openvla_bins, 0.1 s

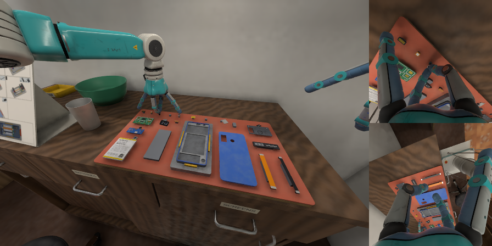R 275 -3 178, -1 79 61, -97 15 -21, 16, tips 0 -15 123, 96 0 109, 0 15 123, -96 0 109. L -101 -52 491, 0 80 60, 20 -59 78, 0, tips 0 4 122, 86 0 117, 0 -7 122, -84 0 118. Base. Camera 291, 0 -80 -60

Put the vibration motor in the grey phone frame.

128 128 128 128 128 128 33 128 128 128 128 128 128 128 128 128 128 128 128 131 128 121 128 128 128 0 128 128 128 127 128 129 128 128 128 128 128 128 128 128 128
